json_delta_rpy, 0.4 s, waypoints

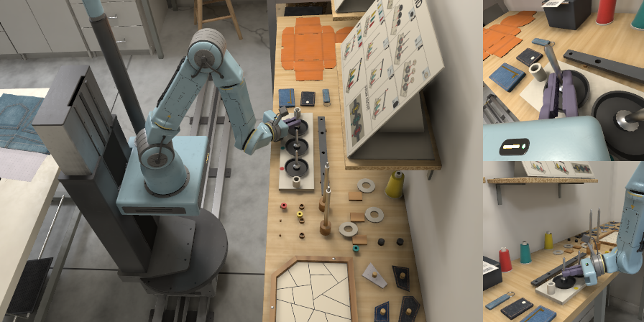R 524 120 57, 77 60 -21, 61 -79 0, 7. Base. Camera 535 -960 1169, -13 63 -77, 99 8 -10

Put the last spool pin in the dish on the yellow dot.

{"arm": {"position": {"x": -0.1, "y": 0.0, "z": -1.8}, "rotation": {"roll": -0.1, "pitch": 0.1, "yaw": 0.0}, "grip": 0.30}, "base": {"forward": 0.0, "left": 0.1, "turn_left": 0.0}}
